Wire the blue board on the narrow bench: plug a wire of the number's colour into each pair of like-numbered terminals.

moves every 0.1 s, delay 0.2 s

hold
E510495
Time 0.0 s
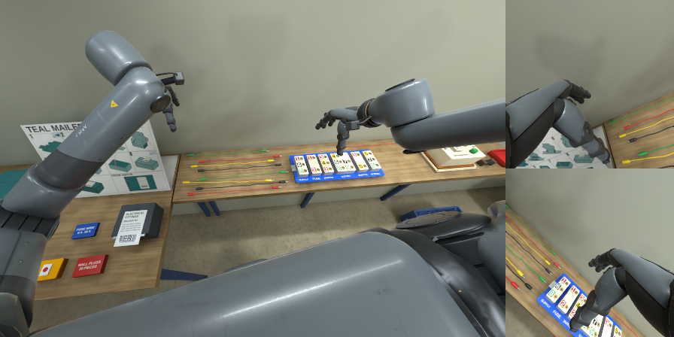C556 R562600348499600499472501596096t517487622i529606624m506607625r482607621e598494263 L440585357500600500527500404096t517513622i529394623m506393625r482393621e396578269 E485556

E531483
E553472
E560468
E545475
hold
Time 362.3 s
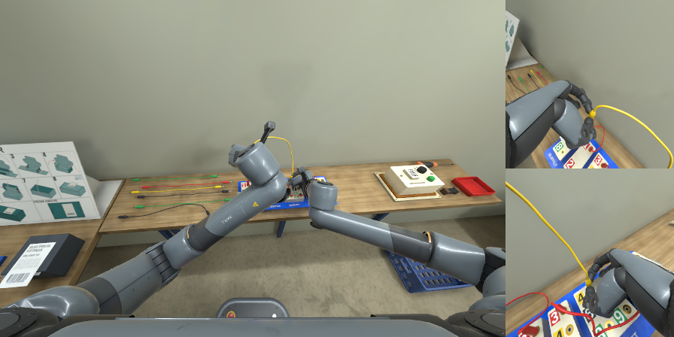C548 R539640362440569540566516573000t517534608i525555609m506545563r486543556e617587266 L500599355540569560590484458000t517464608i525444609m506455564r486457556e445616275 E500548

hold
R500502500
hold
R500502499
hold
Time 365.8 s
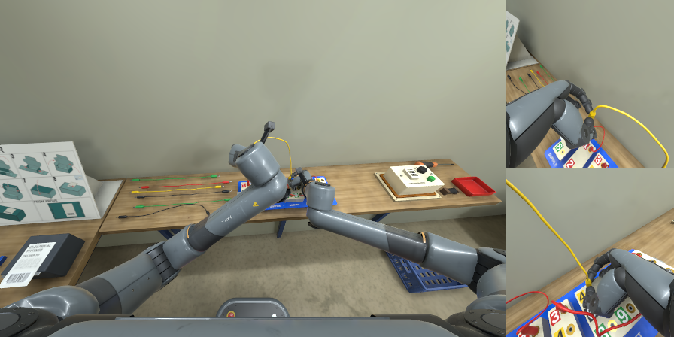C548 R538642362440569540566516573000t517535608i525555609m506545563r486543556e616589266 L500599355540569560590484458000t517464608i525444609m506455564r486457556e445616275 E500548

R500504500t504515492i499487492
R500505500t504518490i499485489
R501505500t505520488i499483487
R501506500t505522486i498481485
R501507500t506525484i499479483
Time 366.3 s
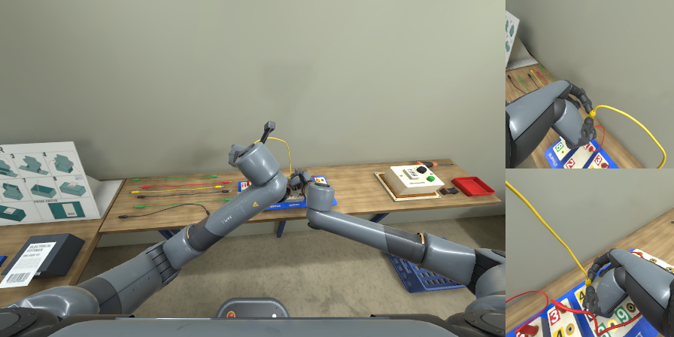C548 R538643362440569540566515573000t517535608i525555609m506545563r486543556e616590266 L500599355540569560590484458000t517464608i525444609m506455564r486457556e445616275 E500548

R501508500t506527482i498477481
hold
hold
hold
R501505500t505521488i499482487
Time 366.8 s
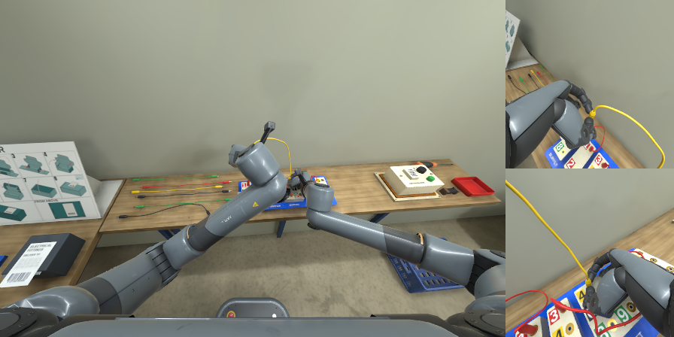C548 R538643363440569540566515573000t517535608i525555609m506545563r486543556e615590267 L500599355540569560590484458000t517464608i525444609m506455564r486457556e445616276 E500548

R501503500t501508496i499493496
R501501500t500499500i500501500
R501498500t500498500
R499491501t500498500i500502500
R498485501t500498500i500503500
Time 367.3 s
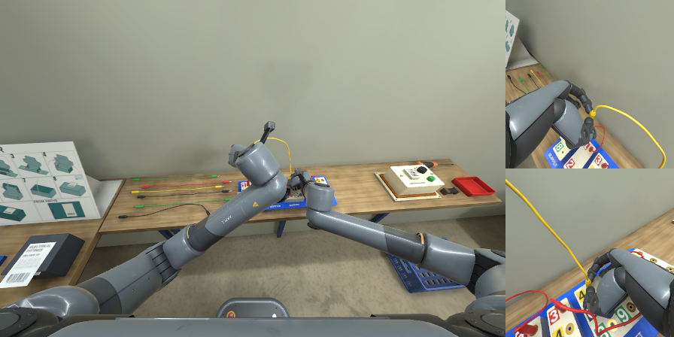C548 R538643362440570540566515573000t516534608i525556609m506545563r486543556e616590266 L500599355540569560590484458000t517464608i525444609m506455564r486457556e445616275 E500548

R498488501t500496500i500504500
Rt501497500i501505500m500499502r500499502
Rt501499500m500500506r500499505
R499500500t501504500i500496500m500499512r500497510
Rt500506500
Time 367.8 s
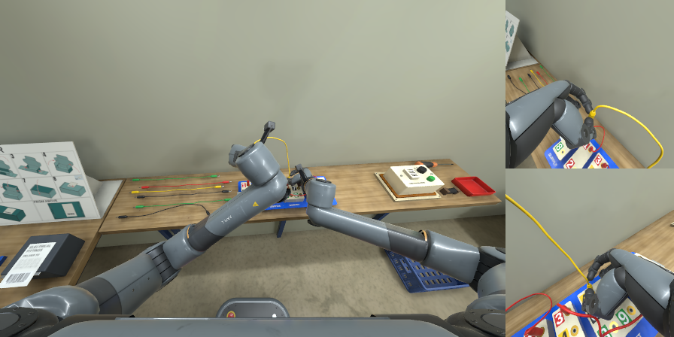C548 R537639363440569540567516573007t517530608i525561609m506545564r486543557e616588267 L500599355540569560590484458000t517464608i525444609m506455564r486457556e445616275 E500548

Rt500506500i499494500
Ri500494499r500500502
Ri499494499
Rt501500498i500497498m500500499 Lt504487493
Rt501505496i499494495m500500497r500500498
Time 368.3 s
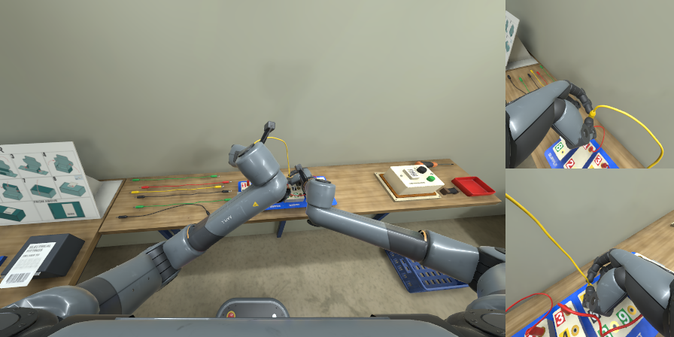C548 R537639363440569540566516573000t517535608i525556610m506544575r487540566e616589267 L500599355540569560590484458000t517464608i525444609m506455564r486457556e445616275 E500548

Rt502510494i499491493r500500497
R500500500t502511495m500500497
Rt502512495i499490494m500500497r500500497
R501501500m500500497r500500497e501497502
R501502500m500500497r500500497
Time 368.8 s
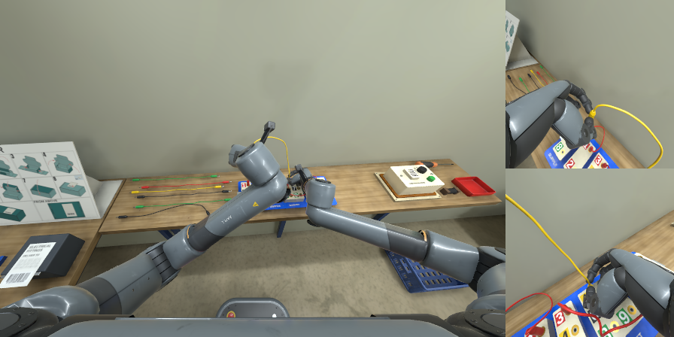C548 R537639363440569540566516573000t516535607i525555609m506544572r487540564e616589267 L500599355540569560590484458000t517464608i525444609m506455564r486457556e445616275 E500548

R500503500i499489493m500500497r500500497
R500505500
R500507500m500500497r500501497
R500508500
R501509500i499489493m500500497
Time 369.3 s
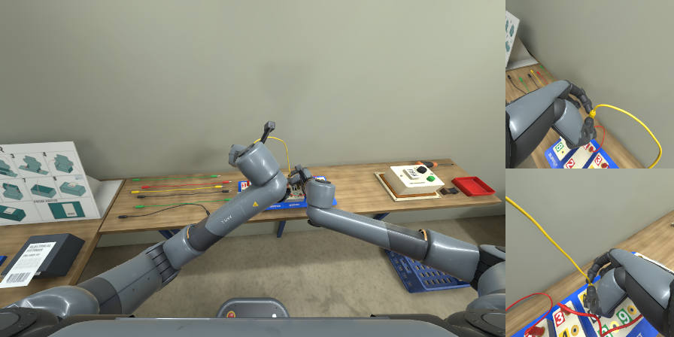C548 R537639363440569540566515573000t516536607i525554610m506544567r487540559e616588267 L500599355540569560590484458000t517464608i525444609m506455564r486457556e445616275 E500548

R501509500m500501498r500501499
hold
hold
hold
R502506500
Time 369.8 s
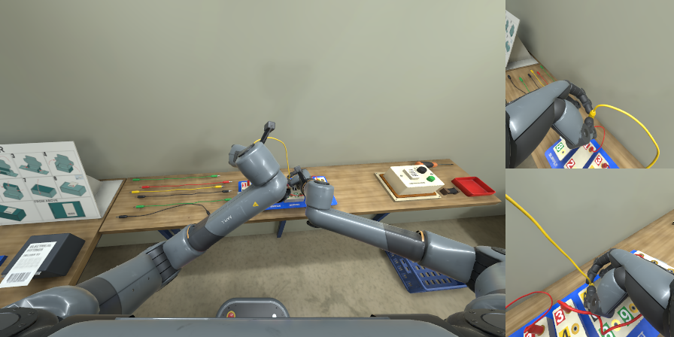C548 R537640363440569540566515573000t516536607i524553609m506545564r487542557e616589267 L500599355540569560590484458000t517464608i525444609m506455564r486457556e445616275 E500548

R501508500
R501509499
R501510499
hold
R502510499
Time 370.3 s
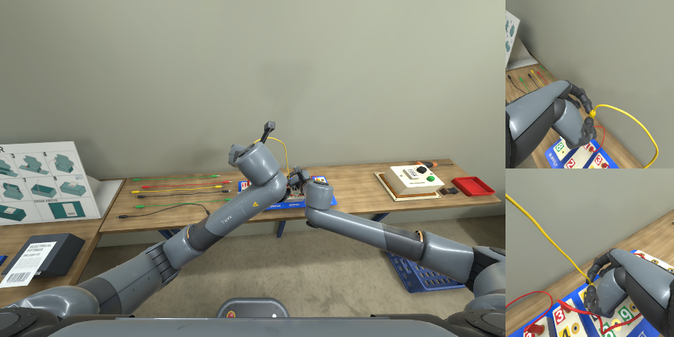C548 R536641363440569540566515573000t516536606i524553609m506545564r487542557e615590268 L500599355540569560590484458000t517464608i525444609m506455564r486457556e445616276 E500548

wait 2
R502505499
R502501499i499490494r500501499
R502500499t503506498i500495496m500499502r500500502
Rt502499500i500503499m500500506r500499505
Rt502494501i501509500m500499510r500497507
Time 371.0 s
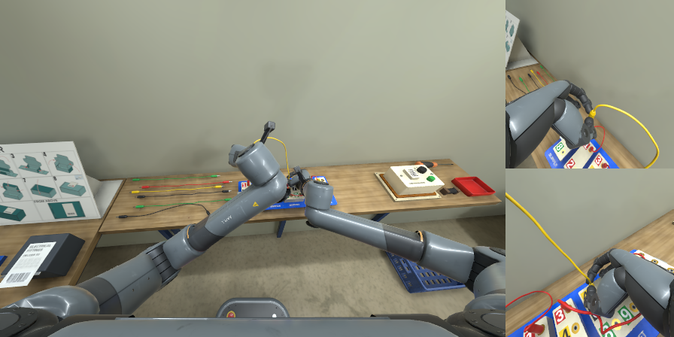C548 R536641363440569540566516573000t516536607i524553609m506545564r486542557e616589267 L500599355540569560590484458000t517464608i525444609m506455564r486457556e445616275 E500548

Rt501493501i501509500m500500509r500498507
R500500500i501507500r500499505
Rt500498500i500503500m500500502
hold
Ri500499500
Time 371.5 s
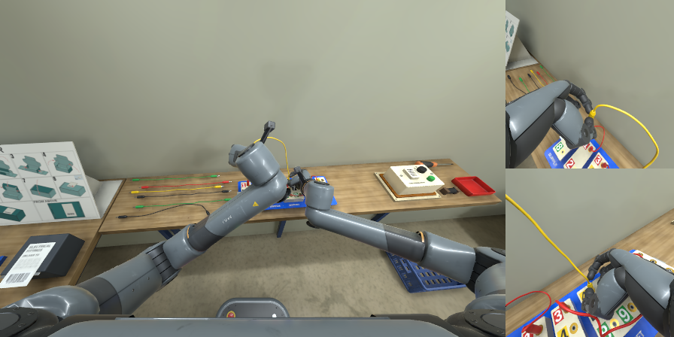C548 R537641362440569540567516573007t517530608i525563609m506544574r487540565e615589267 L500599355540569560590484458000t517464608i525444609m506455564r486457556e445616275 E500548

hold
R501499499
R505497496
R510494493
R515486490e513482491
R517477488e517474489 L501500499
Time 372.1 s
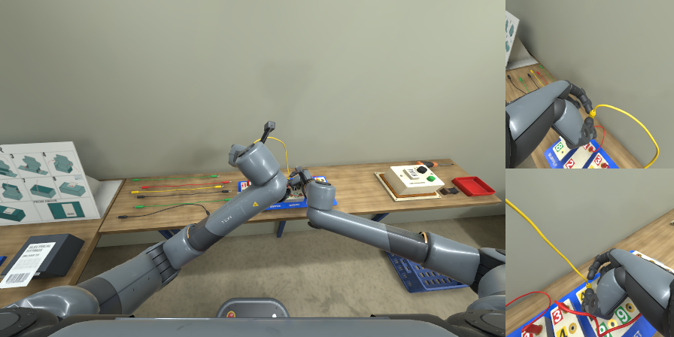C548 R538640361440569540567516573007t517529608i525563609m506544575r487540566e616589266 L500599355540569560590484458000t517464608i525444609m506455564r486457556e445616275 E500548

R514465490e516470492 L507499495500501500500
R511456492e514467494 L515499490501503501500
R511452494500501500500e514462494 L526503485501505501500
R514453494500502500500 L535510481501507502500
R521457495500505500500 L535525485501506502500
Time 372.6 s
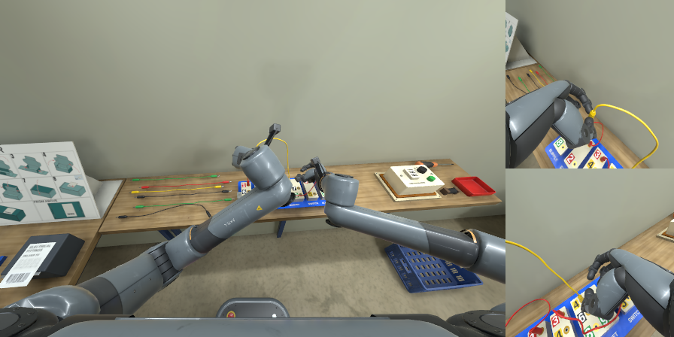C548 R546623356440569540567516573007t517529608i525563609m506544575r487540566e624575261 L505599352541569559588485456000t517464608i525444609m506455564r486457556e446616275 E500548

R528462496499509500500 L530540493501505501500e501505491
R536471498499513500500 L520551502e495505490
R540479500499515500500 L511554507t504484490i499514491e493505490
R539485501500515500500 L506553508t505482489i499516490e494505491
R535489501500514499500 L504547507t505479487i498518487e495503493
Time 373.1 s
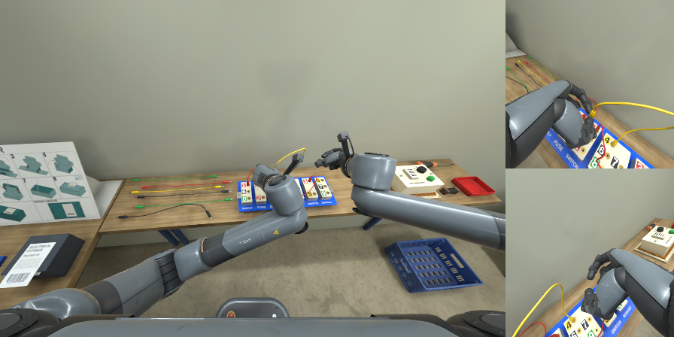C548 R560604355447570548577516561007t517529608i525563609m506544575r487540566e629553255 L520618349544570557585488449000t517464608i525444609m506455564r486457556e448618272 E500548

R527492501499511499500 L502536505t506477485i499520485e497502495
R519495501499508500500 L501525503t506475483i498522483e498501497
R509498500 L500513501m500499499
Lt506479487i499519487m500499498r500499499
Lt505483490i499515490m500499498r500499498
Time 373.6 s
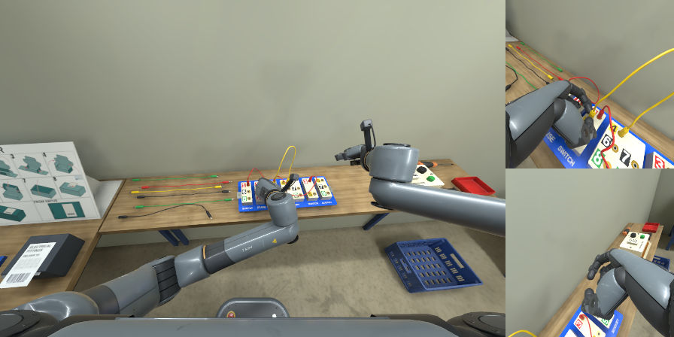C548 R576599356458570557588517544007t517529608i525563609m506544575r487540566e629541250 L522638352545569557585488448000t517464608i525443609m506455564r486457556e446619268 E500548

Lt505487492i499512492r500499499
hold
Lm500501501r500500501
hold
L501500500
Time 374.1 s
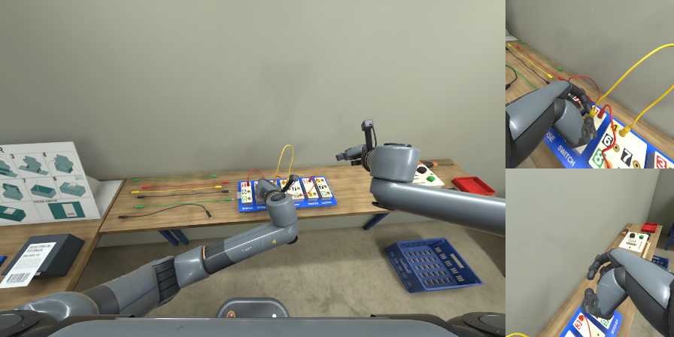C548 R576599356458570557588517544007t517529608i525563609m506544575r487540566e629540250 L522638352545569556585487448000t518464608i525443609m506454562r486456555e446619268 E500548

L502501499
L502502499
L502502499
L502502499
L501502500
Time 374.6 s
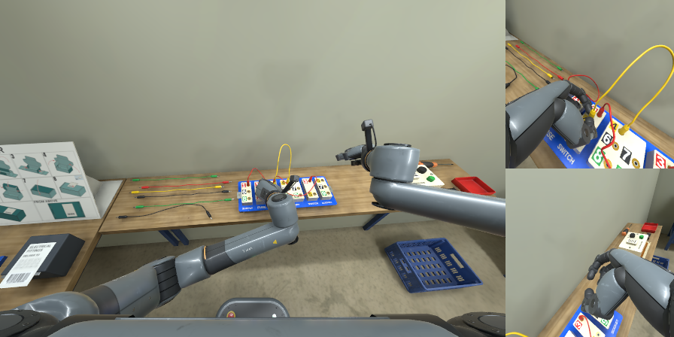C548 R576599356458570557588517544007t517529608i525563609m506544575r487540566e629540250 L523638351545569556585487448000t518464608i525444609m506455563r486456556e447619268 E500548

L500502500
L500502500
hold
L500501500
L500502500
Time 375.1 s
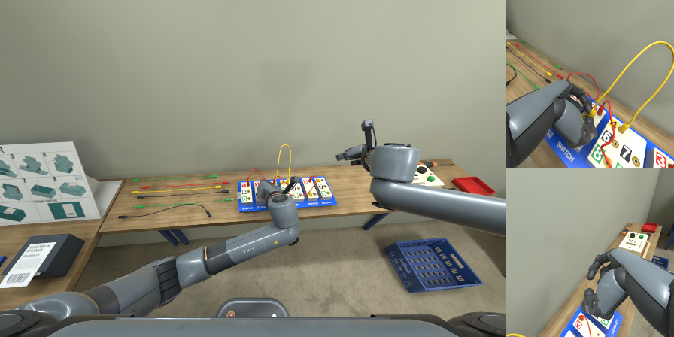C548 R576599356458570557588517544007t517529608i525563609m506544575r487540566e629540250 L523640351545569556585487448000t518464608i525444609m506455563r486456556e447619268 E500548

hold
L500501500
L500501500
L499502500
hold
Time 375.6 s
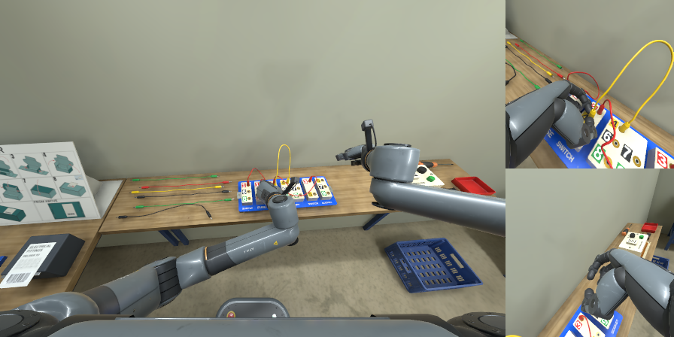C548 R576599356458570557588517544007t517529608i525563609m506544575r487540566e629540250 L523640351545569556585487448000t518464608i525444609m506455563r486456556e447619268 E500548

L500502500t503486492
L500503500t503485491i499513491
L500500500t503484491i499514491
Lt503483490i499515490
hold
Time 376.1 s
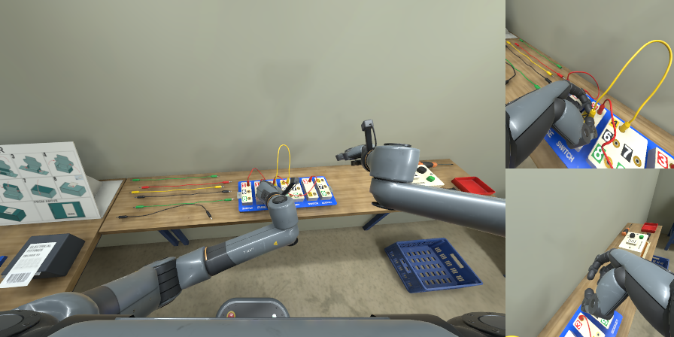C548 R576599356458570557588516544007t517529608i525563609m506544575r487540566e629540250 L523641351545569557585487448000t518464608i525444609m506455563r486456556e447619268 E500548

hold
hold
hold
L500499500t503486492i499513492
L500497501t503487493i499512493
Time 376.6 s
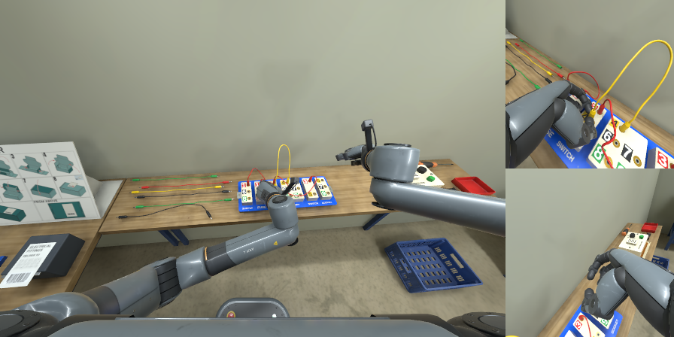C548 R576599356458570557588517544007t517529608i525563609m506544575r487540566e629540250 L523640351545569556585487448000t518464608i525444609m506455563r486456556e447620268 E500548

L501497502
L502499503
L502501502
L501501501t502487493
L500502500
